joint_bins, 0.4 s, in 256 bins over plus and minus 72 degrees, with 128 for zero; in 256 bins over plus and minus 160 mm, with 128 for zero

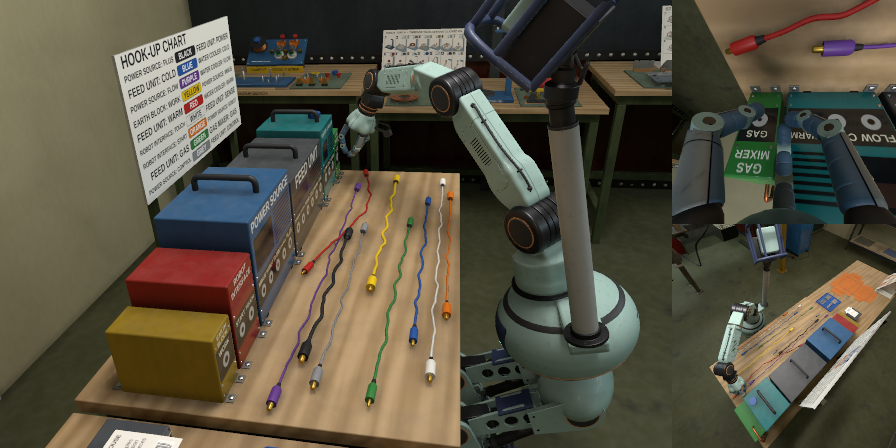R joints 50 29 65 28 58 -114, 502 -456 109, 41 -10 -91, 53 83 15, 20, tips 0 -34 146, 9 5 147, -9 5 147. Torso joints 82. Base. Camera 200 1225 719, 19 -87 -46, -98 -18 -5

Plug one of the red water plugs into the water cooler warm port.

127 125 133 116 119 159 36 128 128 128 128 128 128 128 128 128 128 128 128 128
